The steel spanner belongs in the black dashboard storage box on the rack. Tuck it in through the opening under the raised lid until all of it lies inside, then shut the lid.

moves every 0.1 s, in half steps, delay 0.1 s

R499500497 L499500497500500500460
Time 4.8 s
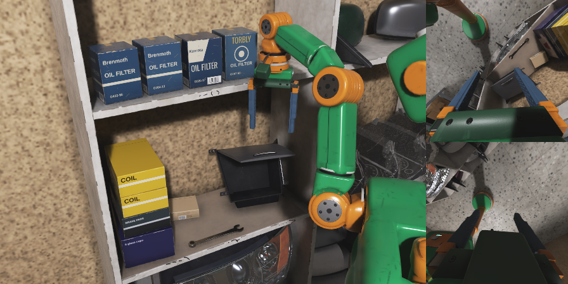C526 R678599433500600500595500467080e648564399 L533598462500600500405499532080e556560421

L496518495500504500460
L491544489503512499460e526500494
L484568484503518499477e540504498
L479586481503522499500e535508505
L478594483506524499500e527510511
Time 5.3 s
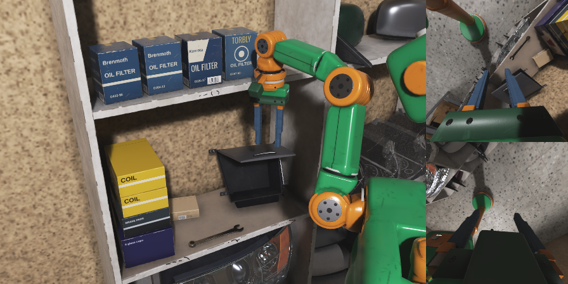C526 R678599433500600499595500467080e648564399 L529615459501600502411500546035e563560421

L474596485506526499500e513508513
L472596488504526501500e492504516
L472598491503526502500e483508525
L471600493503528502500e475512534
L469598496504528501500
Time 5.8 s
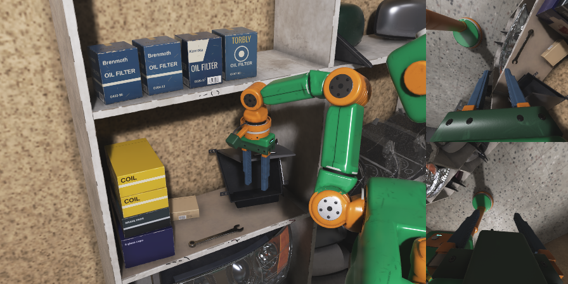C526 R678598433500600500595500467080e648564399 L522639457503600505423499564035e560562426

L470596501504526501500
L468596505504526501500
L465596512504528501500
L464594521504528501500
L463586533504526501500
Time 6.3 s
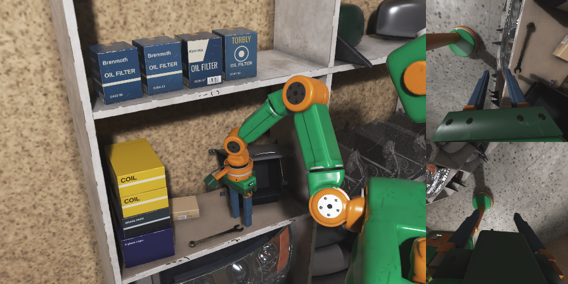C526 R678598433500600500595500467080e648564399 L512668460506600507444498583035e540570437

L462574545506524502500
L466556550506518502500
R503502495 L474538545506512502500
L484520530504508501500
L494506513
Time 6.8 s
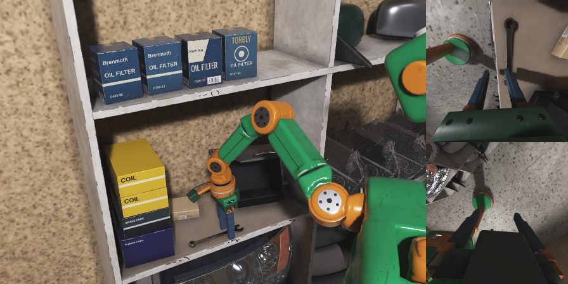C526 R678599433500600500595500467080e648564399 L506680471508599508455496589035e530584444

hold
hold
hold
hold
L495506514
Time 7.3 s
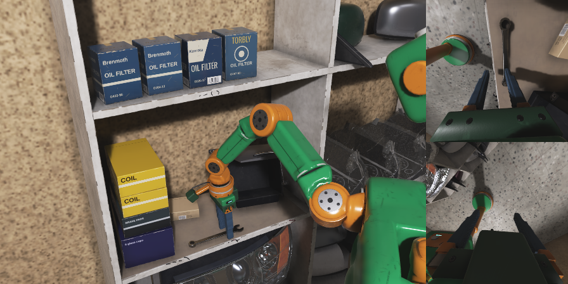C526 R678599433500600499595500467080e648564399 L505680472507599509455495589035e530584444

L489516527
L490524525
L492528519
L495524511
L498518503
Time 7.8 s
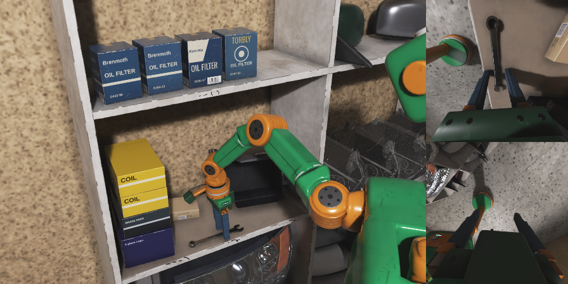C526 R678599433500600499595500467080e648564399 L503686477508599509455496589036e528593447

L501510498
hold
L500512500
hold
L500510500502500501464
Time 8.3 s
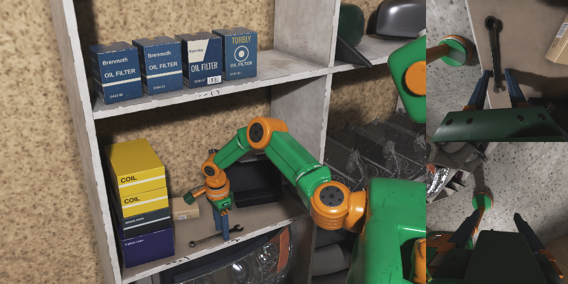C526 R678599432500600500595500467080e648564399 L503687477507599508455496589035e528594448

L500508500
L500506500
L497504505
hold
hold
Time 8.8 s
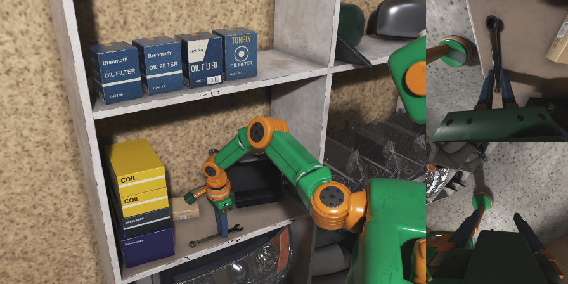C526 R678599433500600499595500467080e648564399 L503687477507599509455495589013e528594448

hold
hold
hold
hold
L500484493507502507500e502468487
L501468488513506516500e507440476
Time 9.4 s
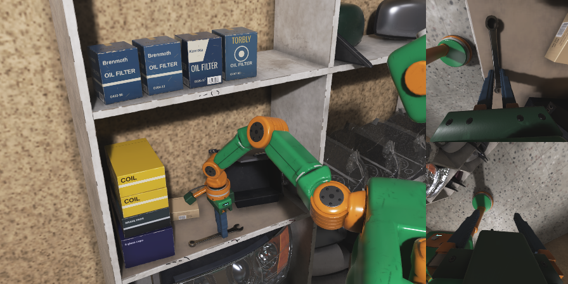C526 R678599432500600500595500467080e648564399 L503686477506599510456494589013e528591446

L512466493519512518500e509438472
L523472501521518519500e503452471
L526476508523520520500e494462469
L523478516523520523500
L516478518521518522500
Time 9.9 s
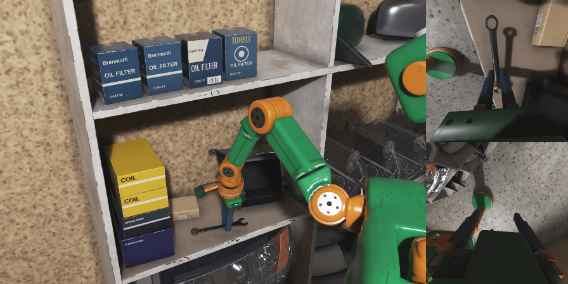C526 R678599432500600499595500467080e648563399 L507678479488594531474467591013e528578438

L511476519521518522500
L510474521523518523500
L511474522523518523500
L519474522524520521500e478508485
L529476522526522518500e483512493
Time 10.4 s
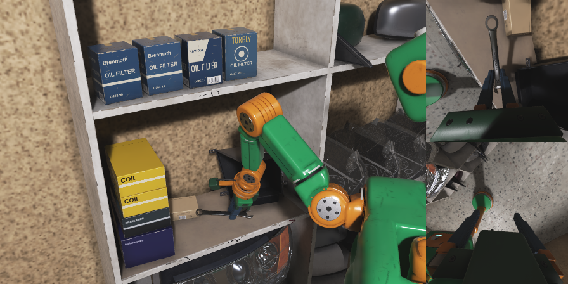C526 R678598433500600499595500467080e648564399 L511671485477581553500445584013e520577431

L530478523524520514500e508504513
L532480524524520511500e558494546
L535484526525522510500e590498566
L540486530526524508500e590516566
L538484533528524509500e580532557
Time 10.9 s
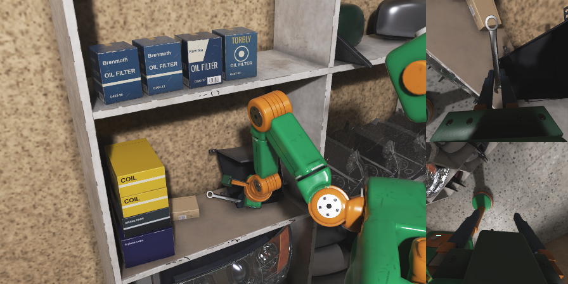C526 R678599433500600500595500467080e648564399 L519667492481566573520430568013e535578442

L532482534528524512500e570544550
L529482532527524514500e561550542
L529482529527522514500e554554534
L528484524528520516500e547556527
L528484519526520518500e537556520
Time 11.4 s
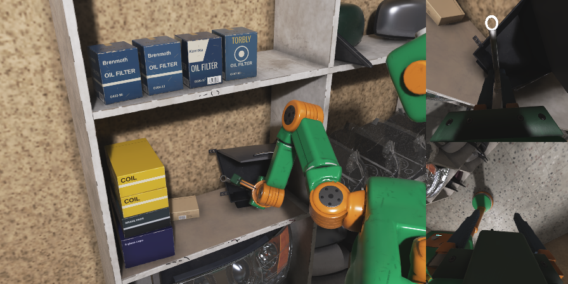C526 R678598433500600500595500467080e648564399 L528663501493544590541419543013e552591453

L527486514522518515500e527546514
L522490510518514510500e525536510
L512494503511508505500
hold
L499498497502500501500
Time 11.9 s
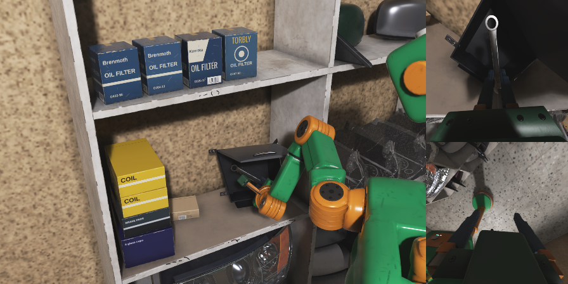C526 R678599433500600499595500467080e648564399 L534661504501529596553419524013e556599455

L499498497
hold
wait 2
L501498496
hold
hold
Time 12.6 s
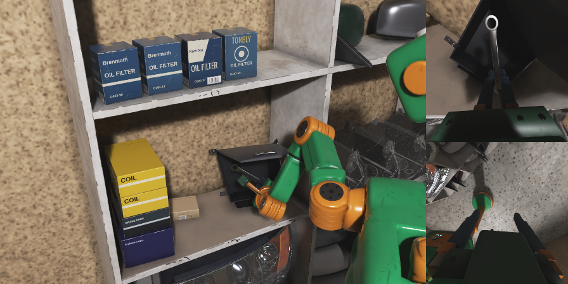C526 R678599433500600499595500467080e648564399 L534661504501529596553419524013e556599455

L494506520499500502500e516508501
L488514543495498504500e529520500
L486518556493496503500e532528500
L485518562496496502500e526534501
L485516558e516538501
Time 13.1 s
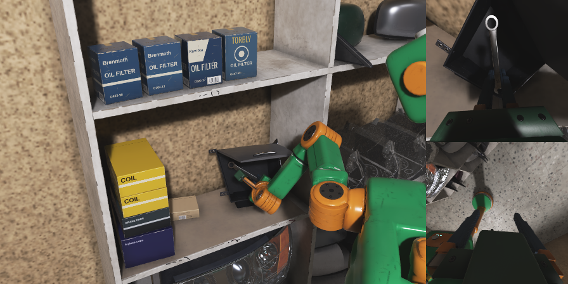C526 R678599433500600499595500467080e648564399 L530665518500532595554421527013e562605455

L487514547499498502500e509536501
L489510534e504528501
L494508523e504518498
L498504511
hold
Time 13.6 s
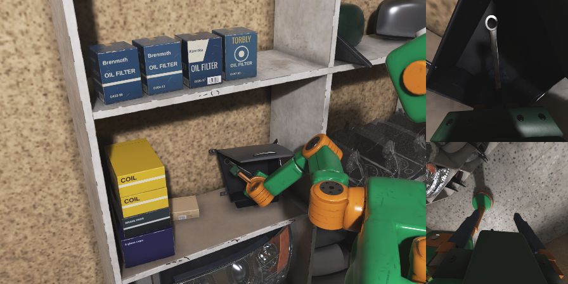C526 R678599433500600500595500467080e648563399 L528668525499533594554421528013e562612455

hold
hold
L501498498500500500523
hold
hold
hold
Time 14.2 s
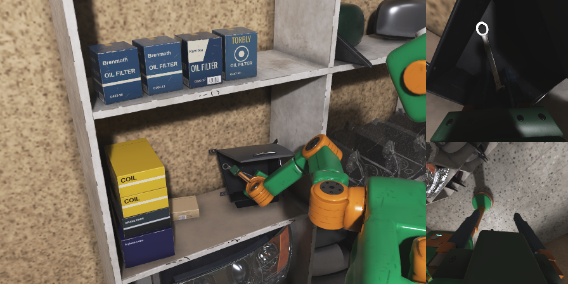C526 R678599433500600499595500467080e648563399 L529668525499533594554421528036e562612455

L500494483502498501500e514502497
L498484460502496501500e534506492
L487474441502490501500e540506491
L468466425503484502500e529494493
L466470436503484502500e515492496
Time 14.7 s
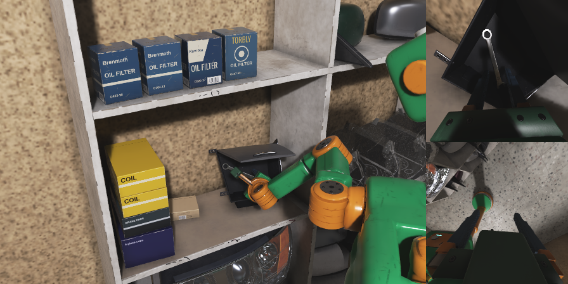C526 R678599433500600499595500467080e648564399 L525663514491532594553422532036e569612454

L481484468
hold
hold
hold
hold
